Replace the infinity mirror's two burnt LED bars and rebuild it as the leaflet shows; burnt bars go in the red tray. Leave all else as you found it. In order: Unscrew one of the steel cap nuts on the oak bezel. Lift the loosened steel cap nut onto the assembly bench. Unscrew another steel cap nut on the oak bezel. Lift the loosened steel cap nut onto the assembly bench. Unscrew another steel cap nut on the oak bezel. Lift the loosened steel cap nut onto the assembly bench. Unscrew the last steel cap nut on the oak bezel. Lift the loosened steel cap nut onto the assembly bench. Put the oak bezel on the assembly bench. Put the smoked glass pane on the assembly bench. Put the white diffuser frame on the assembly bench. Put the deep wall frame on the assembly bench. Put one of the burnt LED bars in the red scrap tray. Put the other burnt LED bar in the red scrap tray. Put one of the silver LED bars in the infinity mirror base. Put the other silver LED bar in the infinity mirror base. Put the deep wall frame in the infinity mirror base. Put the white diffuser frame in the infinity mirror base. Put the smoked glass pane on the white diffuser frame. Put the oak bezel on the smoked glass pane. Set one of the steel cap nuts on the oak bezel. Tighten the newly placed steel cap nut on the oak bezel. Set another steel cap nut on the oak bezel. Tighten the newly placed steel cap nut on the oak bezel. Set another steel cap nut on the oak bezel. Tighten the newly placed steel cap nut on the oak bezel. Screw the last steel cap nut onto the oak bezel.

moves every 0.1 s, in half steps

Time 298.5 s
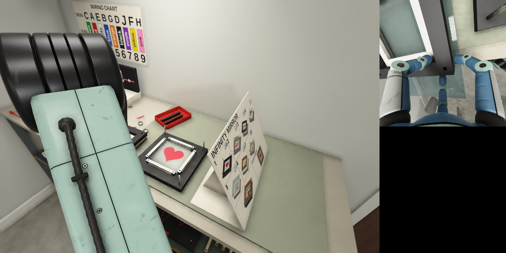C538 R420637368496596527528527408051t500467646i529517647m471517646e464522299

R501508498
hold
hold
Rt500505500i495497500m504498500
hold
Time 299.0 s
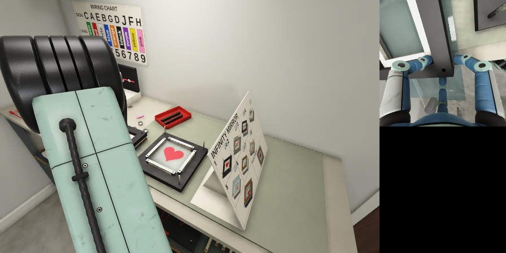C538 R420638368496596527528527408047t500469647i527516647m472516646e464523299

Rt500505500i495497500m504498500
Rt500499500i495497500m504498500
Ri500499500
Rm504498501
Rm504498500
Rt500508498i489494496m508495497
Rt500522491i472484485m524486485
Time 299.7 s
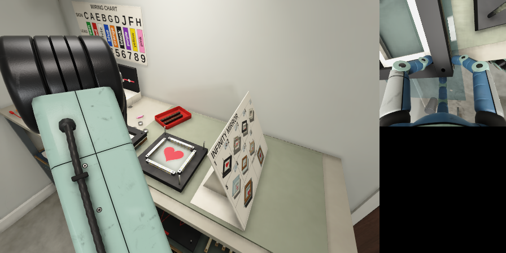C538 R420638368496596527528527408040t500470647i524514647m478513647e464523299

Rt500534482i460477470m537478471
Rt500535480i460476467m540477467
Rt500534481i461477468
Rm539478468
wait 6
R500492500508500502500
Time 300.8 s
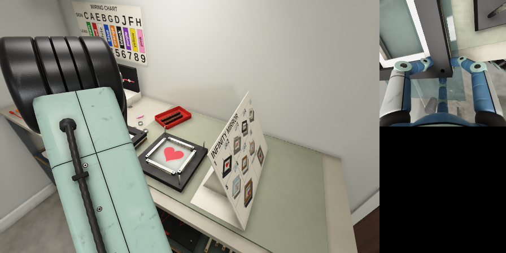C538 R420638368496596527528527408034t500473645i520513645m479512645e464523300

R500484500513500504500
R501474498
R500462500503502503500m538478470
R504446501501516502500
R508436502499530502500
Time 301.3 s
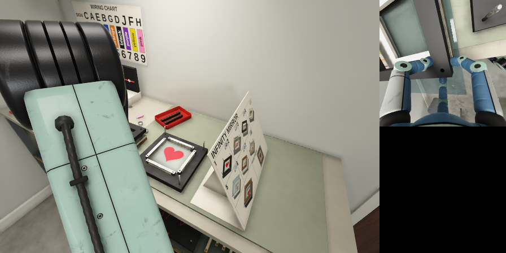C538 R421630368496595531523531408034t500472646i521512645m480513645e466518296

R513430504497538503500
R519434506498540501500
R523446507499540502500
R524460505500540500500
R526474505500542500500
